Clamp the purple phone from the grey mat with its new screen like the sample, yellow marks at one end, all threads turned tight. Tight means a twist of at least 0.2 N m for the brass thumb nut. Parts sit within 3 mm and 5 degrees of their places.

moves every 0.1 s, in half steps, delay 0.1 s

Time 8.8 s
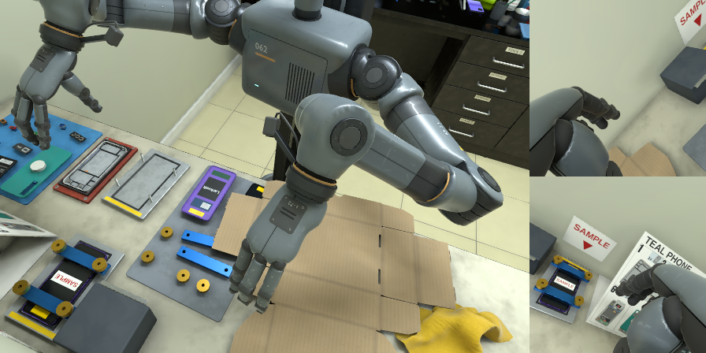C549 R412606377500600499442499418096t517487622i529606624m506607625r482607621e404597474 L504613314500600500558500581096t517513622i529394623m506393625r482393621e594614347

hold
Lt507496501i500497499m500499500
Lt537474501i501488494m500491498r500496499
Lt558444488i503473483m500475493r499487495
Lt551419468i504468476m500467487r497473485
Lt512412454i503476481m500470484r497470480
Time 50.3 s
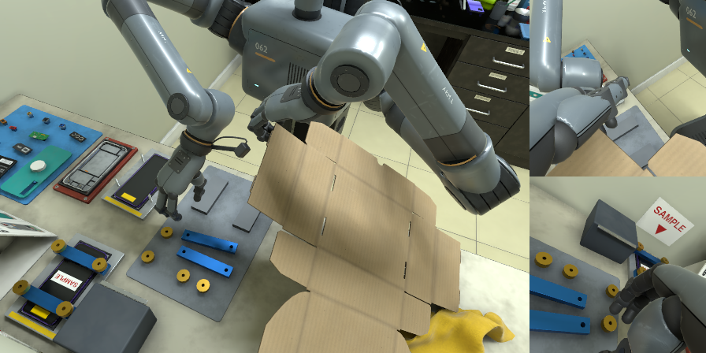C549 R465648359499600501438501422042t517517623i526576625m506576624r487540567e428561439 L517598366522597512587486452000t567405579i527419605m506415611r484421606e595604347

R582528440498438497500e517532453 Lr500500499
R557536463498464497500
R525536484499486498500 L503500500
R505522496499496498500
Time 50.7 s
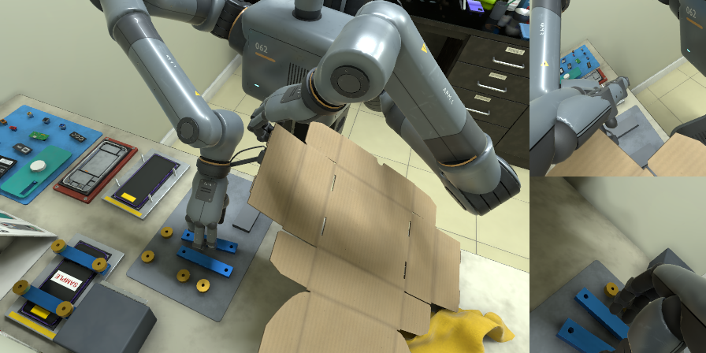C549 R479654348500600501472501404042t517517623i526576625m506576624r487540567e430567431 L517598366522597512587486452000t567405579i527419605m506415611r484421605e595604347

Lr500501500
R498500501
hold
hold
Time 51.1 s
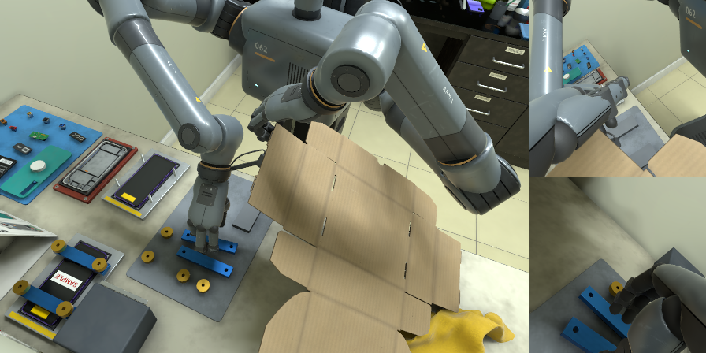C549 R479656348500600500473500404042t517517623i526576625m506576624r487540567e431568429 L517598366522597512587486452000t567405579i527419605m506415611r484421605e595604347

R501510502
R501522502t500502500i500496500m500498500
R501536502t500505500i500495500m500495500
R501542502
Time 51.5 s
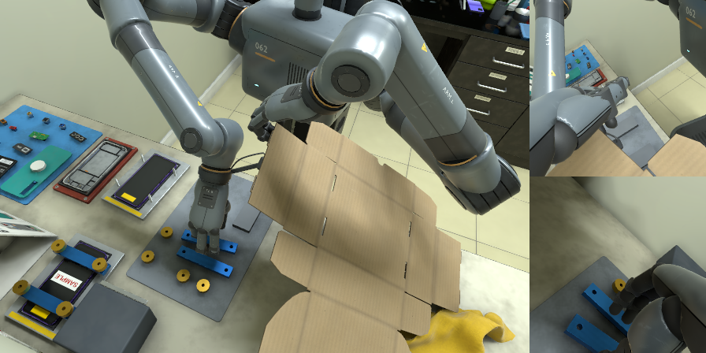C549 R480659348500600500473500404040t517518623i526574625m506575624r487540567e431569429 L517598366522597512587486452000t567405579i527419605m506415611r484421605e595604347

R501538502t500501500m500499500
R501526502t500506499i500496499m500498499r500500499
R501514502t500501500i500499500m500499500
Rt500506499i500497499m500498500
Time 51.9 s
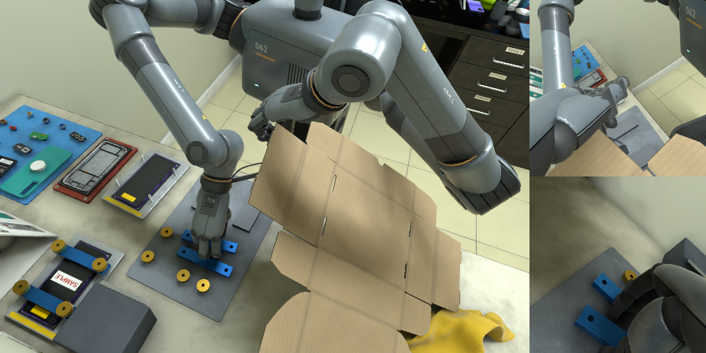C549 R480666348500600500473500404029t517524623i526569624m506569623r487540566e431573426 L517598366522597512587486452000t567405579i527419605m506415611r484421605e595604347

Rt499499500i500502500m500502501r500500501 L499500498
Rm500503501r500500501 Lr500499500
Rt500500501i500499501m500500502
Rt500503500i500496500m500498501
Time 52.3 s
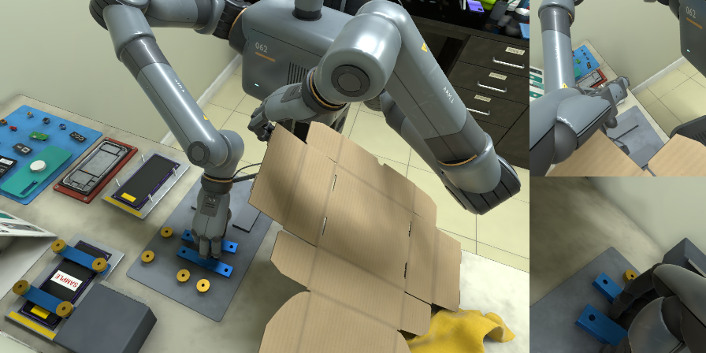C549 R480666348500600500473500404030t517524623i526571624m506569623r487540567e431573426 L517598366522597512587486452000t567405579i527419605m506415611r484421605e595604347

Rt500504500m500497501
Rt500505500i499494500m500495500
Rm500496500
Rt500498500i500495500m500501500 Lr500501500
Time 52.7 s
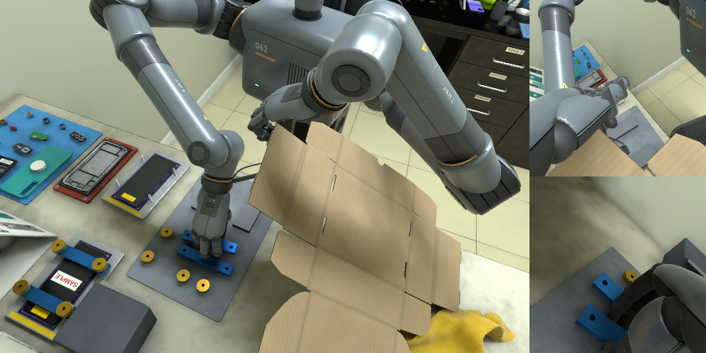C549 R480666348500600499473499404021t517527624i525565625m506565624r487540567e431573426 L517598366522597512587486452000t567405579i527419605m506415611r484420605e595604347

Rt501505499i500498499m500498499r500500499
Rt501515496i500494498m500494498r500500497
Rt502525492i499490496m500490496
Rt503525491i499488496m500490496r500500497
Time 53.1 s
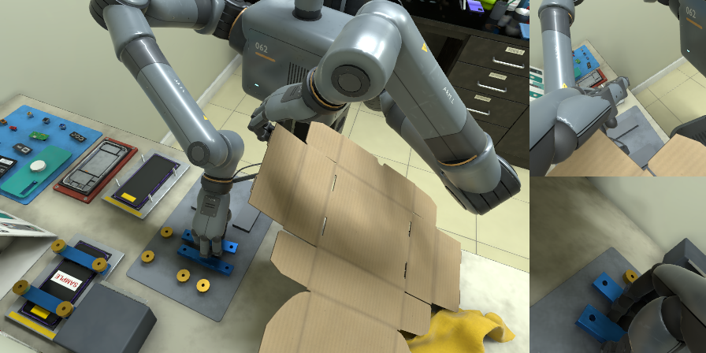C549 R480666348500600500473500404019t517528623i525564625m506564624r487540565e431573426 L517598366522597512587486452000t567405579i527419605m506415611r484421606e595604347

R498502501t503525491i499487496m500489496r500500497
R498488501r500500497
R497468500m500488496r500500497
R499438498t503524492r500500497
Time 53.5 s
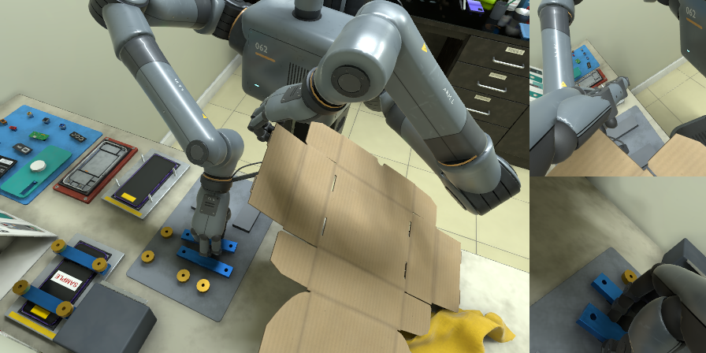C549 R480664348500600500473500404018t517529623i525564625m506564624r487540562e431572426 L517598366522597512587486452000t567405579i527419605m506415611r484421606e595604347

R489420505
R447430529500504500500m500488495r500501497
R405454550500508500500e447472591
R392478559500510500500e450484594
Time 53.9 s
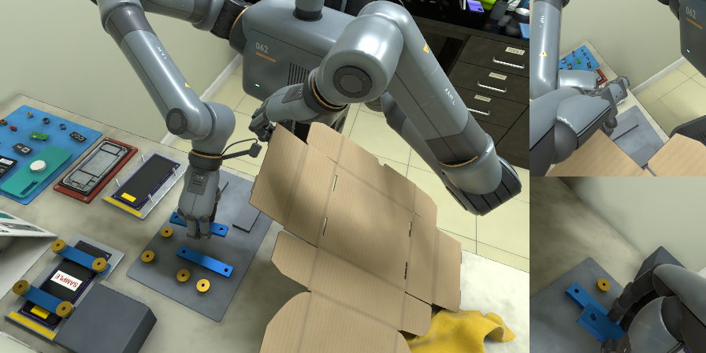C549 R472650352500600500471500404018t517529623i525564625m506564624r487541558e427566435 L517598366522597512587486452000t567405579i527419605m506415611r484421606e595604347

R402492559500510500500r500501499e457496586
R413500557503512500500e463502582
R417500556503512500500e469506582 L504500499
R414500558501512502500e473508589
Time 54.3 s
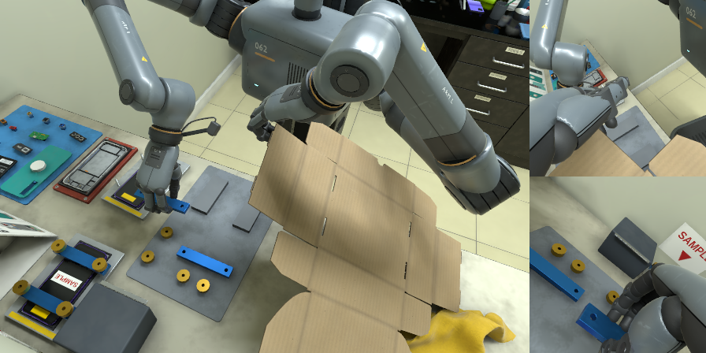C549 R451648365500600500463500407018t517529623i525564625m506564624r487542557e417564455 L517598366522597512587486452000t567405579i527419605m506415611r484421606e595604347

R411502558500510500500e479512587
R419516552500510500500
R433530544501508502500
R460538527503506500500
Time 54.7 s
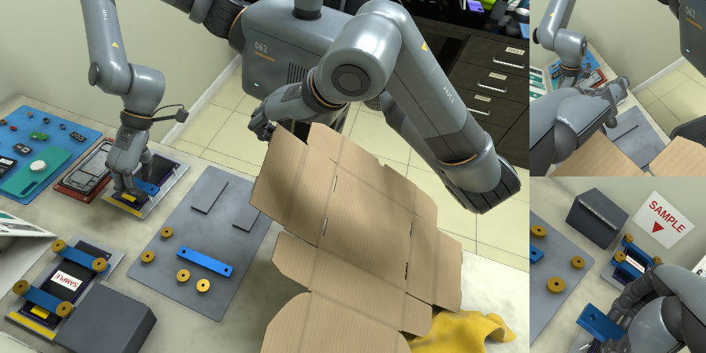C549 R433651377500600500456500410018t517529623i525564625m506564624r487542557e412567474 L517598366522597512587486452000t567405579i527419605m506415611r484421606e595604347

R486534508
R500522500
hold
hold
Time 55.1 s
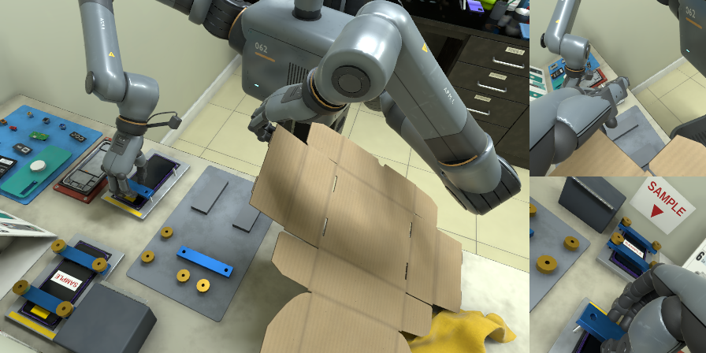C549 R429657379500600501454501411018t517529623i525564625m506564624r487542557e411570476 L517598366522597512587486452000t567405579i527419605m506415611r484421606e595604347

hold
hold
R502502499501498504500
R503504500500498507500
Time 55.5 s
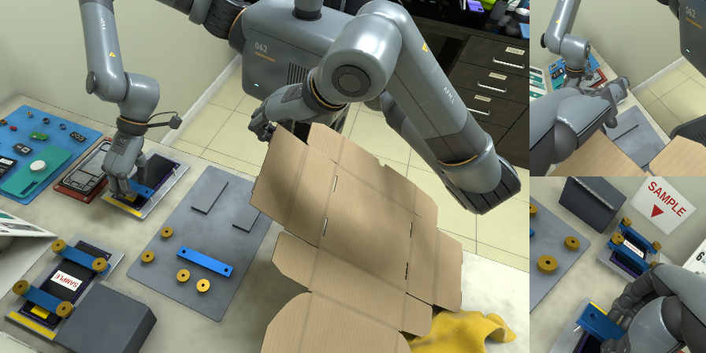C549 R429657379499600501455500411018t517529623i525564625m506564624r487542557e411570475 L517598366522597512587486452000t567405579i527419605m506415611r484421606e595604347

R503506500499498506500
R501506502500500503500
R500508503
R498510501
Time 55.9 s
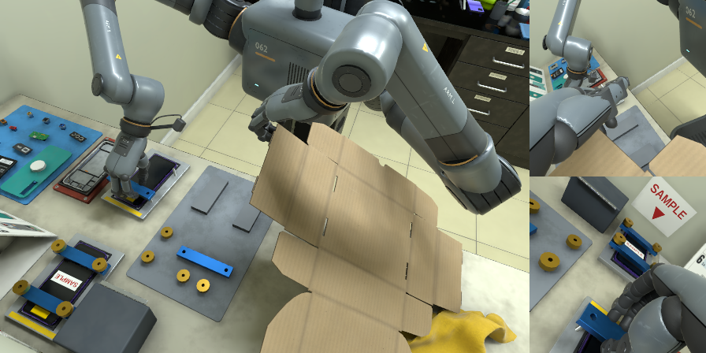C549 R430658379496600500456499410018t517529623i525564625m506564624r487542557e411570474 L517598366522597512587486452000t567405579i527419605m506415611r484421606e595604347

hold
hold
hold
R500506503
R500502503
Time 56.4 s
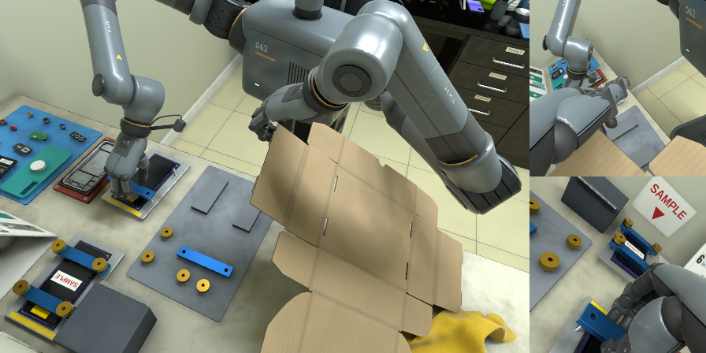C549 R430658379496600500456499410018t516529623i525564625m506564624r487542557e411570474 L517598366522597512587486452000t567405579i527419605m506415611r484421606e595604347

R498498501
R498496501
R501494502
R503496500498500501500
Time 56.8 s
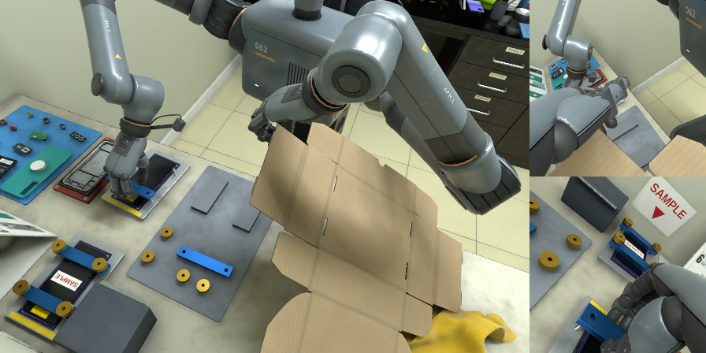C549 R430657379497600501455499410018t517529623i525564625m506564624r487542557e411570475 L517598366522597512587486452000t567405579i527419605m506415611r484421606e595604347

hold
hold
hold
hold
hold
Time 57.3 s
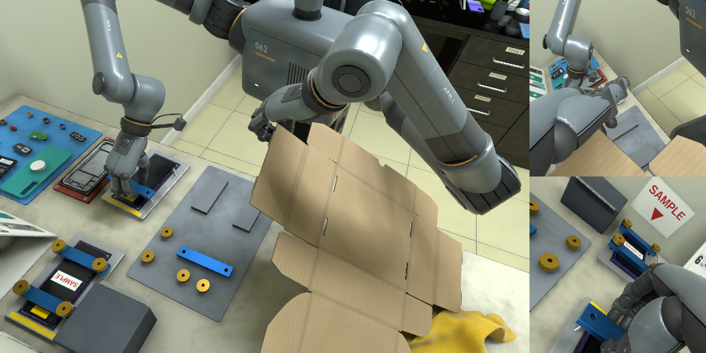C549 R430657379496600500455498410018t517529623i525564625m506564624r487542557e411570475 L517598366522597512587486452000t567405579i527419605m506415611r484421606e595604347

R500504500
R500508500
R500508500
R500506500
R500504500500500503500
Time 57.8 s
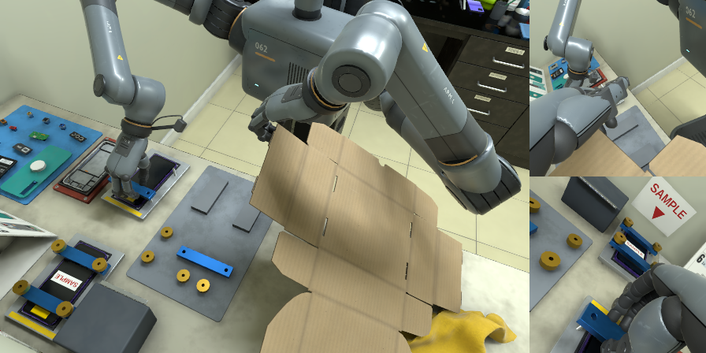C549 R430658379496600500455498411018t516529623i525564625m506564624r487542557e411570474 L517598366522597512587486452000t567405579i527419605m506415611r484421606e595604347

hold
hold
R500506500
R500512500
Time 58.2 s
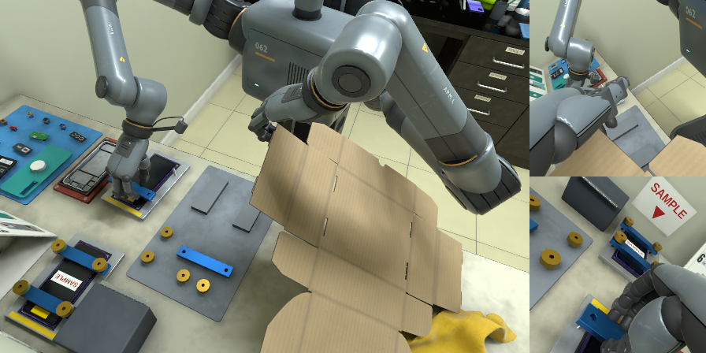C549 R430659379495600500455498411018t516529623i525564625m506564624r487542557e411570474 L517598366522597512587486452000t567405579i527419605m506415611r484421606e595604347

R500516500
R500514500t503518494i499490497m500491496r500501500
R500508500t501506499i500497499m500497499
Rt500499500i500501500m500501500r500499500
